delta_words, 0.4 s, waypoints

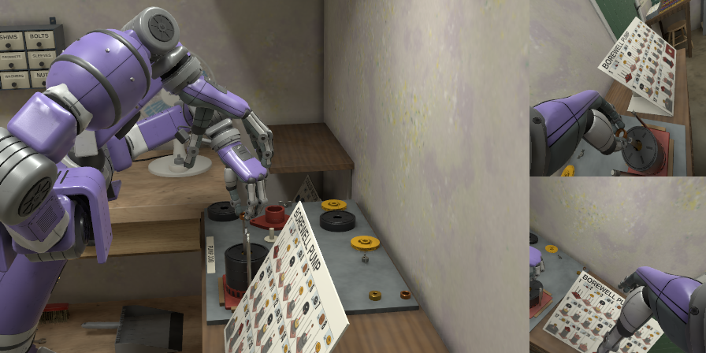R -67 314 989, 0 100 0, 99 0 10, 96, tips 15 -12 123, 21 106 124, 4 106 125, -13 107 122. L -53 511 1250, 0 100 0, -76 0 65, 14, tips 15 -30 125, 23 -59 125, 6 -59 125, -10 -43 56. Base. Camera 707, -1 33 94, 100 3 0

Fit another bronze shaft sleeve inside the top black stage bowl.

R right 0 L right 1 down 25 close 14t500489498i499506498m500505498r500500500 B500500500
